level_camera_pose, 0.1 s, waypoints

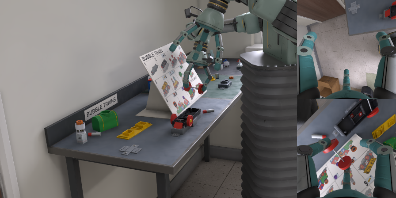R 152 437 1588, -28 93 -25, -96 -25 13, 82, tips 0 -50 147, 38 22 147, -44 27 147. L 127 234 1184, -45 89 -11, 12 19 98, 142, tips 0 82 147, 71 -41 147, -71 -41 147. Base. Camera 566, -2 29 96, 100 7 0
R538609647472593475404475513082t500500500i500500500m500500500 L532559546455589489512519598142t500500500i500500500m500500500 B500500500

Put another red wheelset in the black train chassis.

R533611629475588461404474503063t500510499i494496499m512489499
